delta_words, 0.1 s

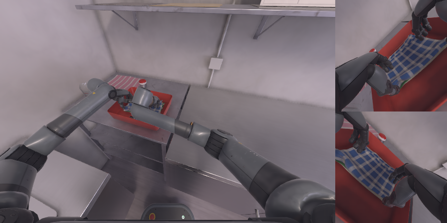R -99 487 488, 1 100 4, 19 -4 98, 53, tips 17 12 124, 27 82 125, 6 82 125, -16 82 121. L -262 486 542, 1 100 4, -46 4 -89, 53, tips 17 -12 124, 27 -81 125, 6 -82 125, -16 -80 121. Base. Head 0 46. Camera 558, 0 72 70, 100 0 0

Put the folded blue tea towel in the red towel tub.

R right 3 up 21 away 7 tipaway 0 open 1t500500500i500499500m500501500r500500500 L right 2 up 21 away 7 close 1t500500500i500500500m500500500r500499500 B500500500 E501500
